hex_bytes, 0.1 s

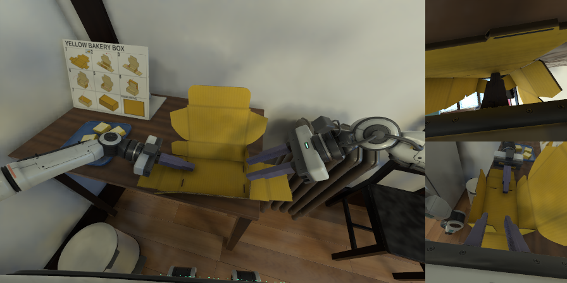R 111 384 237, -75 65 10, 13 0 99, 40. L -77 468 294, 92 38 -8, 9 0 100, 0. Base. Head 3 49. Camera 1267, 0 75 66, 100 0 0

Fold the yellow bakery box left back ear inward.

85C8018F87D87A0818B007FD83070E811810800FF9800800800800800
